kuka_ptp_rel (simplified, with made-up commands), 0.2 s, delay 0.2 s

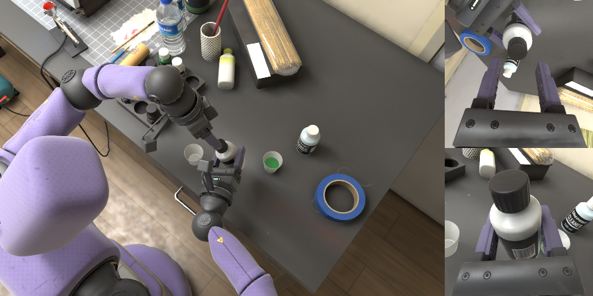R joints 89 60 -103 134 -23 -52 -104, 441 -82 109, 90 42 -12, 42 -80 42, 43. L joints 102 13 -59 89 -96 96 -129, 414 -50 192, 20 -37 -91, 42 87 -26, 40. Torso joints 204. Camera 160 -294 920, 31 26 -91, 65 -76 0

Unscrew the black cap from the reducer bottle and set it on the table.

R: GRIP(37.0)
L: PTP_REL {A1 -1.17, A2 -0.46, A3 -0.97, A4 -0.16, A5 -1.22, A6 -1.28, A7 -0.18}
